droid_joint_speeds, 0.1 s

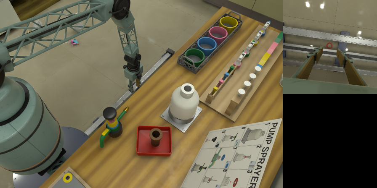R joints -3 98 74 -1 8 -86, 771 38 156, 0 0 -100, 100 -1 0, 64. Torso joints 67. Base. Camera 21 -668 1597, 42 36 -83, 63 -78 -2

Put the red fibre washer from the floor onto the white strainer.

[0.00, -0.03, 0.03, 0.00, -0.01, 0.00, 0.64, -0.084, 0.000, 0.000, 0.00]
